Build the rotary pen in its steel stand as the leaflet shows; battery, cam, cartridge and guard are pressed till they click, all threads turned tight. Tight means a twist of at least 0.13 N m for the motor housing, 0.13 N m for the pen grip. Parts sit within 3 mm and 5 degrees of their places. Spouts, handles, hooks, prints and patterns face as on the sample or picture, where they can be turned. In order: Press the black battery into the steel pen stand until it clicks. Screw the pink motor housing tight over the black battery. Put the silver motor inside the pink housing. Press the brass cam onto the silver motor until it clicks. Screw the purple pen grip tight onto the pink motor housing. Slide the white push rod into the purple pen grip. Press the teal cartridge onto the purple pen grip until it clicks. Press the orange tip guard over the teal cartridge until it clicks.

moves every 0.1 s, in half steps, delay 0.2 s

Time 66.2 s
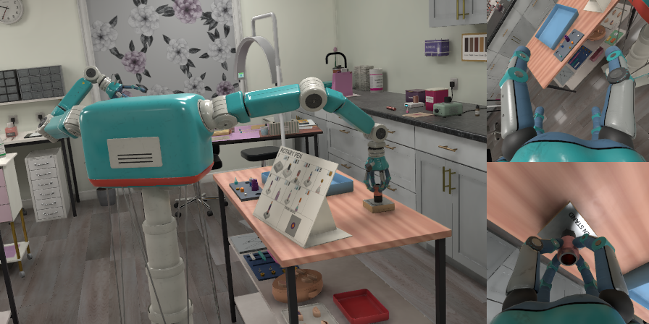C513 R617649728500600500497500600023t500482622i519500621m500519621r482500621e559554710 L378561830576565492501486401126t500573623i573500623m500427623r427500623e295576806

R497504501502608501500
R497504501502602501500t500522486i469500479m500468478r529500481
R498504499501568503500t500508496i488500495m500487494r511500495
R498502499501528503500t500499500i501500500m500501500r499500500
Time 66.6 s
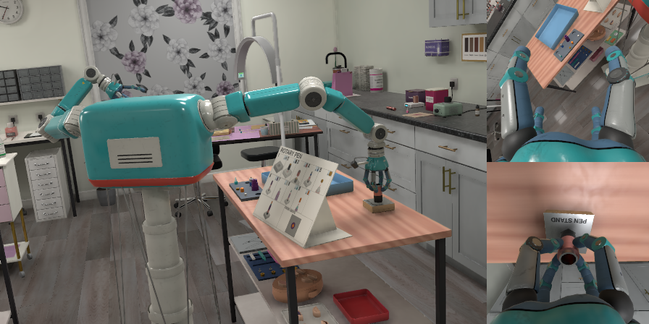C513 R616649728501600500568499574024t500482622i519500621m500519621r482500621e559553712 L378561830576565492501486401126t500573623i573500623m500427623r427500623e295576806

Rt500498500i502500500m500502500r498500500
R498504499500496500500t500497500i502500500m500502500r498500500
R498502499500482500500t500497500i503500500m500503500r497500500
R499500497500464500500t500493501i507500501m500507501r492500501
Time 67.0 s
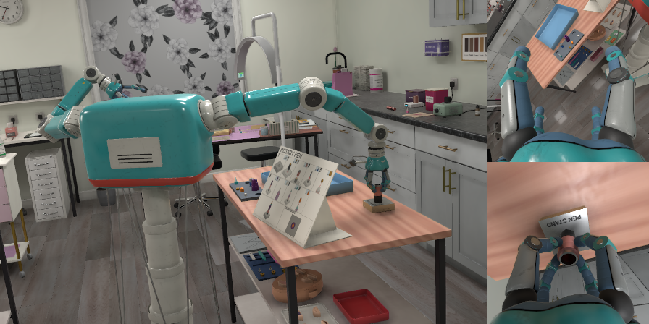C513 R616649728500600500576500565029t500480622i521500622m500522622r479500622e559553712 L378561830576565492501486401126t500573623i573500623m500427623r427500623e295576806

R501498498498436499500t500493501m500507501r491500501
R501498498498408499500m500505501r494500501
R501498498498396499500
R501498498500394500500i502500500
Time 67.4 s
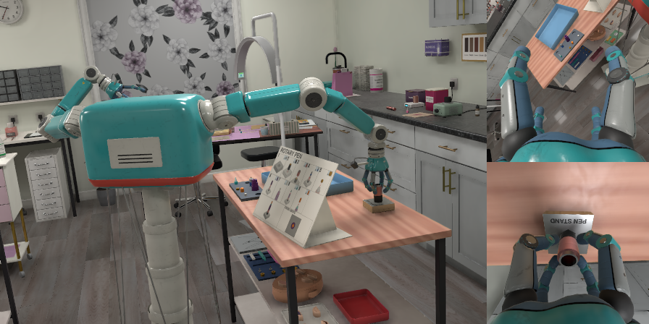C513 R616649728500600500548500588042t500473623i527500623m500528623r472500623e559553712 L378561830576565492501486401126t500573623i573500623m500427623r427500623e295576806

R498498499500392500500t500499500
R498498499498392499500
R500496500498392499500
R501496498500392500500
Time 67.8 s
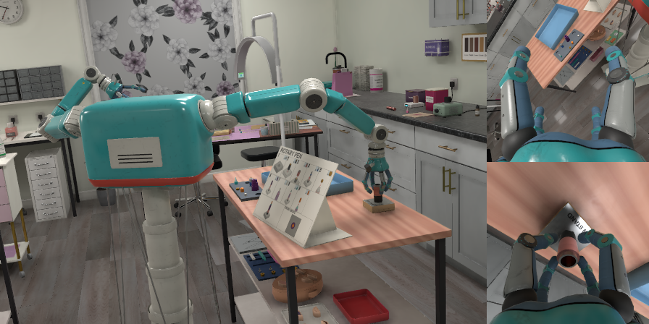C513 R616650728500600500462500593045t500471623i529500623m500529623r471500623e559554710 L378561830576565492501486401126t500573623i573500623m500427623r427500623e295576806

R501498498500394500500
R501498498498392499500
R498498499498392499500
R498498499500392500500
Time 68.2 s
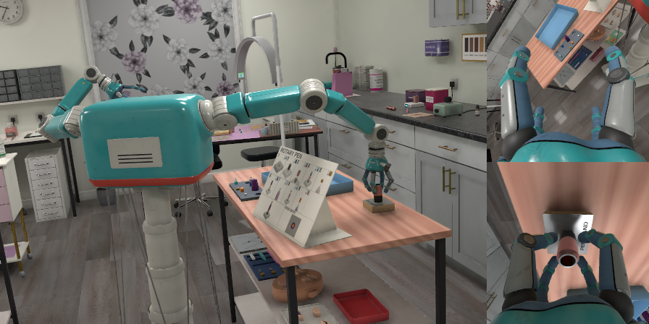C513 R617649728500600500412500547045t500471623i529500623m500529623r471500623e559555710 L378561830576565492501486401126t500573623i573500623m500427623r427500623e295576806

R500498500500394500500e497498501
R500498500501392498500
R500498500501392498500
R499496497498392499500
